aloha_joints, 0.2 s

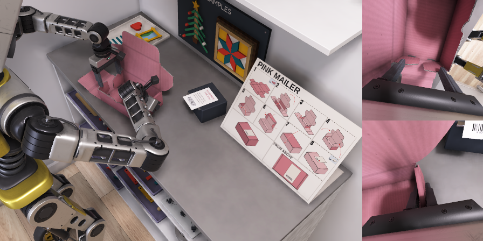R joints 56 34 -80 103 31 -71 66, 507 -100 27, 55 7 -83, 12 -99 -1, 15. L joints 75 32 -84 96 79 -86 -22, 451 102 83, 0 -6 -100, -100 -8 0, 87. Torso joints 458. Base. Camera -92 -868 1090, 45 46 -77, 71 -70 -1
[1.314, 0.559, -1.467, 1.671, 1.378, -1.501, -0.388, 0.79, 0.983, 0.596, -1.388, 1.803, 0.537, -1.247, 1.156, 0.14, 0.458, 0.000, 0.000, 0.000]

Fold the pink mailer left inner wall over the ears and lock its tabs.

[1.292, 0.560, -1.482, 1.662, 1.360, -1.482, -0.377, 0.72, 0.983, 0.593, -1.388, 1.796, 0.536, -1.242, 1.154, 0.00, 0.458, 0.000, 0.000, 0.000]
